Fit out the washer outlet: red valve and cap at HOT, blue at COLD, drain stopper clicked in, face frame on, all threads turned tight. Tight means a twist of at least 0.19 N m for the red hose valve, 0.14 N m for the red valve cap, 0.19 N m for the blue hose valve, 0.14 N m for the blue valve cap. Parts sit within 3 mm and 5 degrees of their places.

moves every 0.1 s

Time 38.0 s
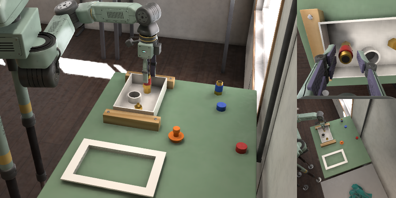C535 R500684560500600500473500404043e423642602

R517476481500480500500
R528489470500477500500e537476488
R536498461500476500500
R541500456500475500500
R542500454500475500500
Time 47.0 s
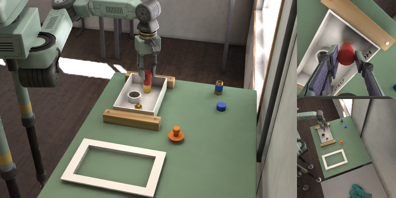C535 R500683560500600500596500526034e420636601

R500501500500558500500
R500501500500559500500e499499500
R500501500500558500500
R500501500500558500500e499496499
R500501500500559500500e499496499
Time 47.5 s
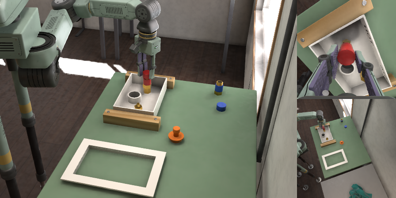C535 R500683560500600500574500433034e420636601

R500501500500558500500
R500501500500557500500
R500501500500554500500
R500500500500545500500
R500500500500526500500
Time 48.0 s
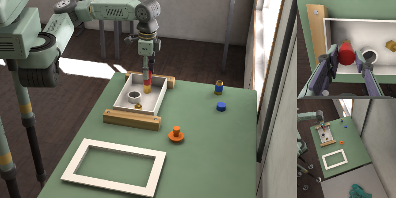C535 R500683560500600500472500404034e422642602

R500500500500509500500
hold
hold
R501500500500495500512
R501500500500487500500
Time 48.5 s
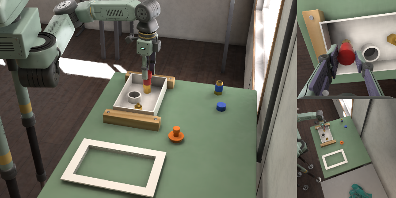C535 R500683560500600500467500406034e422643602

R501500500500468500500
R500500500500450500500
R500500500500443500500e494479497
R500500500500442500500
R500500500500442500500
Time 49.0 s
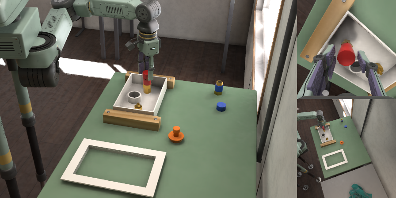C535 R500683560500600500551500414046e420634601

R500500500500441500500
R500500501500440500500
R500499500500440500500
R500500500500440500500
R500500500500442499500e497494498
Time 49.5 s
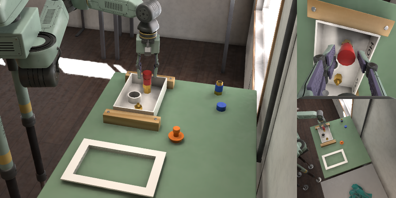C535 R500683560499600500599501510046e418624598

R500500500500442499500e498503501
R500500500500442500500e499502501
R499500500500441500500e500501500
R500500500500442500500e499501501
R500500500500441500500e500500500
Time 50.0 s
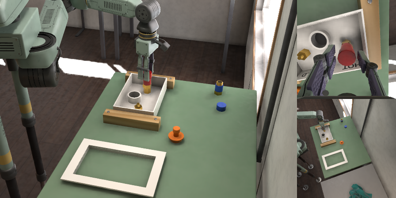C535 R500683560500600500535500594046e417624598

R500500500500441500500e500500500
R500500500500441500500e500501500
R500500500500442500500e500500500
R500500500500440500500e500500500
R500500500500446500460e500502501
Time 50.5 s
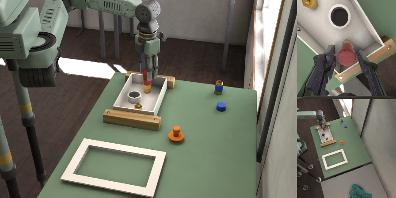C535 R500683560500600500431500572046e417624598

R500500500500471500460
R500500500500500500460
R500500500500529500461
R500500500500550500500
R500500500500558500500
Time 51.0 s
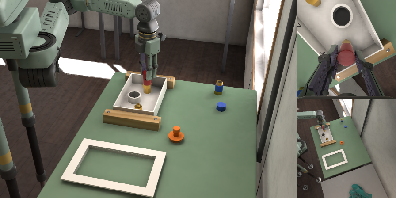C535 R500683561500600500442500581034e418629599

R500500500500559500500
R500500500500558500500
R500500500500560500500e504512502
R500500500500559500500e501505501
R500500500500558500500e501501500
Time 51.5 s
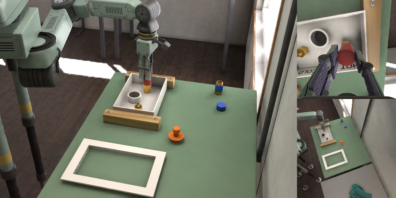C535 R500683561500600500549500587034e420637601

R500500500500559500500e500496499
R500500500500559500500
R500500500500559500500e500500500
R500500500500559500500e500497499
R500500500500558500500e499498500
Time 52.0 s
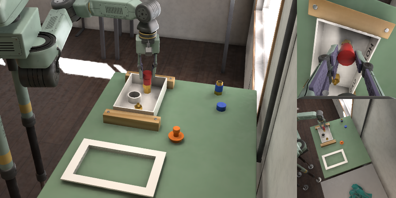C535 R500683560500600500600500494034e420636601

R500500500500558500500e500496499
R500500500500560500500
R500500500500560500500e500500500
R500500500500559500500e500500500
R500500500500558500500
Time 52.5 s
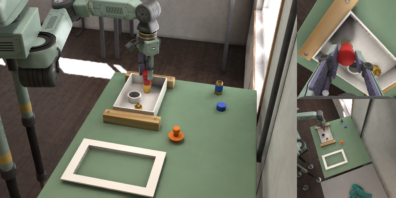C535 R500683560500600500547500412034e420636601

R500500500500558500500
R500500500500555500500
R500500500500535500500
R500500500500512500500
hold
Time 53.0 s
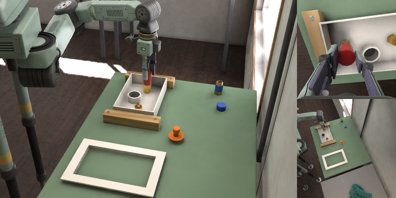C535 R500683560500600500464500407034e422643602

hold
R500500500500495500512
R500500500500487500500
R500500500500468500500e495487499
R500500500500450500500
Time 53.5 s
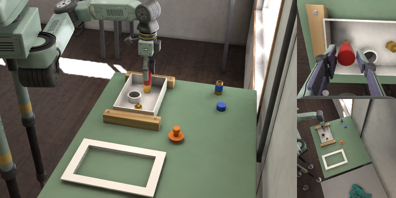C535 R500683560500600500480500402042e422640602

R500500500500444500500
R500500500500442500500
R500500501500441500500
R500499500500442500500
R500500500500441500500
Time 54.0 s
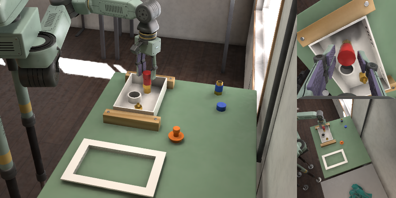C535 R500683560499600500583501445046e419630600

R500500500500441500500e494477493
R500500500500441500500e496484495
R500499500500442499500e498497499
R500500500500441499500e499500500
R500500500500440500500e499500500
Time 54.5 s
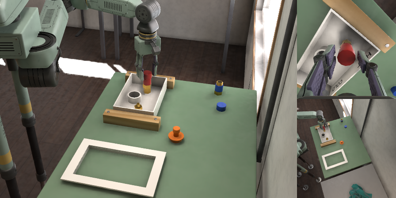C535 R500683560500600500586500551046e417624598

R500500500500441500500e500500500
R500500500500442500500e500501500
R500500500500440500500e500500500
R500500500500441500500e500500500
R500500500500441500500e500500500
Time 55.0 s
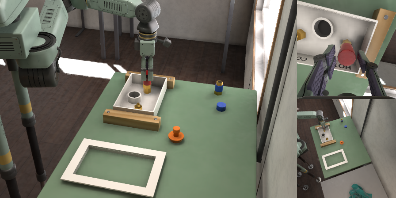C535 R500683560500600500491500600046e417624598

R500500500500440500500e500500500
R500500500500442500500e500500500
R500500500500446500460e500502501
R500500500500471500460
R500500500500501500460
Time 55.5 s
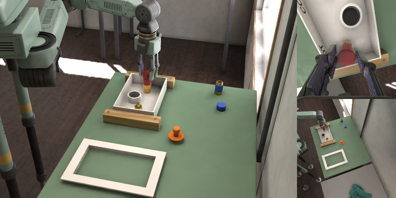C535 R500683560500600500414500552038e417625598

R500500500500530500462
R500500500500550500500
R500500500500557500500
R500500500500559500500
R500500500500560500500e506523505
